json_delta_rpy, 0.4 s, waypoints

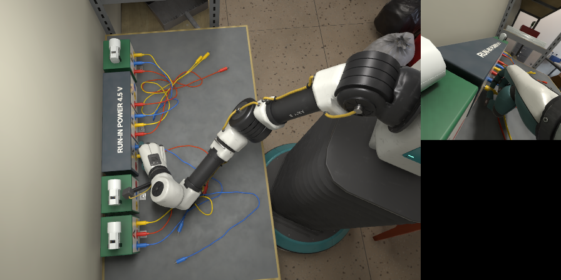R 245 -649 34, -7 -43 -90, -77 -55 32, 0, tips 19 37 105, 18 57 108, 6 45 62, -10 43 56, -22 42 51. Base. Camera 387 -335 1094, -26 -12 -96, -43 91 0

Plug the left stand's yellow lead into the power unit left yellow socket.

{"arm": {"position": {"x": 12.5, "y": -8.8, "z": 2.5}, "rotation": {"roll": -0.2, "pitch": -0.3, "yaw": 0.2}, "grip": 0.01, "thumb": {"thumb_x": 3.3, "thumb_y": 23.4, "thumb_z": -17.0}, "index": {"index_x": 6.2, "index_y": -23.2, "index_z": -19.1}, "middle": {"middle_x": 0.0, "middle_y": 0.0, "middle_z": -0.1}, "ring": {"ring_x": -0.2, "ring_y": 0.1, "ring_z": -0.3}, "little": {"little_x": 0.5, "little_y": 0.0, "little_z": 0.3}}, "base": {"forward": -0.1, "left": -0.4, "turn_left": 0.0}}
